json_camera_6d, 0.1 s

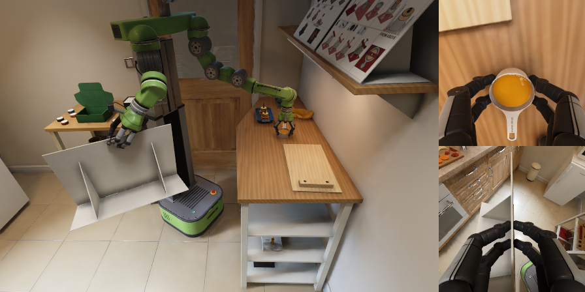R -369 -12 828, -63 72 28, -44 -63 64, 0, tips 18 -5 145, 18 8 146, -18 8 146, -18 -5 146. L 413 -87 1500, 5 83 55, -96 -11 26, 54, tips 19 35 146, 18 -35 146, -18 -36 146, -18 36 146. Base. Camera 1662, -5 -83 -55
{"right": {"position": [-0.369, -0.012, 0.828], "rotation": [-0.638, -0.277, -0.719, -0.442, -0.632, 0.636], "gripper": 0.000, "thumb": [0.018, -0.005, 0.145], "index": [0.018, 0.008, 0.146], "middle": [-0.018, 0.008, 0.146], "ring": [-0.018, -0.005, 0.146]}, "left": {"position": [0.413, -0.087, 1.500], "rotation": [-0.273, 0.543, -0.794, -0.961, -0.110, 0.255], "gripper": 0.054, "thumb": [0.019, 0.035, 0.146], "index": [0.018, -0.035, 0.146], "middle": [-0.018, -0.036, 0.146], "ring": [-0.018, 0.036, 0.146]}, "base": [0.000, 0.000, 0.000]}

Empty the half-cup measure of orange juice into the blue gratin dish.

{"right": {"position": [-0.369, -0.013, 0.827], "rotation": [-0.637, -0.278, -0.719, -0.442, -0.633, 0.636], "gripper": 0.000, "thumb": [0.019, 0.009, 0.138], "index": [0.018, -0.014, 0.134], "middle": [-0.018, -0.015, 0.133], "ring": [-0.018, 0.014, 0.136]}, "left": {"position": [0.413, -0.089, 1.499], "rotation": [-0.271, 0.543, -0.795, -0.961, -0.108, 0.254], "gripper": 0.039, "thumb": [0.019, 0.026, 0.144], "index": [0.018, -0.022, 0.143], "middle": [-0.018, -0.021, 0.143], "ring": [-0.018, 0.021, 0.143]}, "base": [0.000, 0.000, 0.000]}
